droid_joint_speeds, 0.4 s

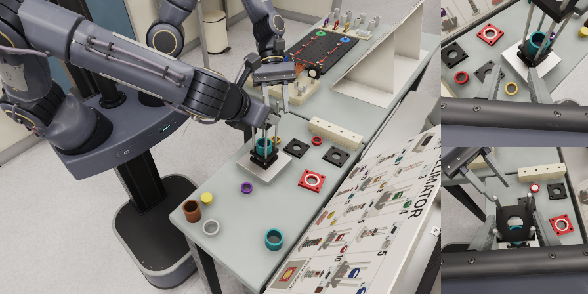R joints -27 49 2 81 33 44 92, 484 175 184, -5 72 -69, 100 7 1, 53. L joints 52 17 23 123 58 29 52, 444 270 120, 58 -49 -65, -64 -76 0, 38. Torso joints 585. Base. Camera 834 -220 630, -56 41 -72, 67 74 -9

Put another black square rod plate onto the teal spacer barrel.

[0.13, 0.19, 0.08, 0.09, 0.07, -0.21, -0.25, 0.61, 0.00, 0.00, 0.00, 0.00, 0.00, 0.00, 0.00, 0.66, 0.000, 0.000, 0.000, 0.000]
